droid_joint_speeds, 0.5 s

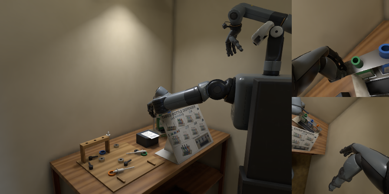R joints 143 30 -81 62 -69 104 -149, 387 116 641, -7 -39 -92, 89 39 -23, 96, tips 17 -13 122, 29 106 123, 6 107 125, -18 107 121. L joints -9 70 3 94 37 -66 61, 484 650 166, -1 1 -100, -60 -80 0, 19, tips 18 -28 123, 25 -65 125, 6 -62 124, -13 -41 58. Torso joints 741. Base. Camera -967 268 653, 93 29 -23, 29 -96 -1

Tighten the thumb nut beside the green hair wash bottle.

[0.00, 0.00, 0.00, 0.00, 0.00, 0.00, 0.00, 0.00, 0.000, 0.000, 0.000, 0.000, 0.000, 0.000, 0.000, 0.000, 0.000, 0.000, 0.000, 0.000, -0.13, 0.05, 0.11, -0.01, 0.27, 0.30, -0.53, 0.96, -0.001, 0.002, 0.001, 0.000, 0.000, 0.000, 0.000, 0.000, 0.000, 0.000, -0.002, -0.002, 0.000, 0.000, 0.000, 0.000]
